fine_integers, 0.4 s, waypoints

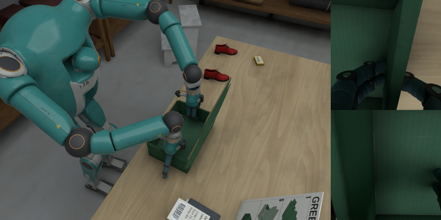R 573 -149 814, 2 0 -100, 9 100 0, 126, tips 0 -80 143, 12 78 144, -12 80 143. L 597 83 830, 13 -2 -99, 12 99 -1, 3, tips 0 15 143, 12 -5 146, -12 -5 146. Base. Camera 721 -621 1674, -23 62 -75, 94 34 -1
57276,-14879,81414,1458,31142,-35,12610,0,-7989,14251,1152,7849,14387,-1152,7961,14328,59661,8284,83024,1848,30071,-257,308,0,1516,14308,1152,-458,14556,-1151,-548,14569,0,0,0

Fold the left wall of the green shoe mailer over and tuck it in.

56263,-15038,88440,1690,31118,-677,11125,0,-6904,14558,1151,5657,14686,-1152,5770,14627,59694,8316,83042,1826,30077,-208,0,0,-846,13123,1151,1560,13443,-1151,1547,13449,29,1,6
